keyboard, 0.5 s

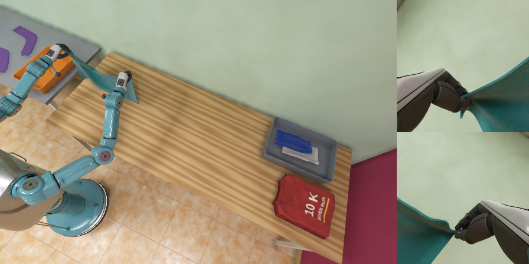R -336 943 810, 19 64 75, 15 -77 62, 0, tips 14 38 125, 22 52 126, 5 44 122. L -731 944 987, 22 63 74, -32 77 -56, 0, tips 17 -35 125, 21 -50 125, 8 -50 127. Base. Camera 1296, 7 90 44, 100 -8 0

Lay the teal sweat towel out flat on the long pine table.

R> f9 s2 L> a1 f10 s2
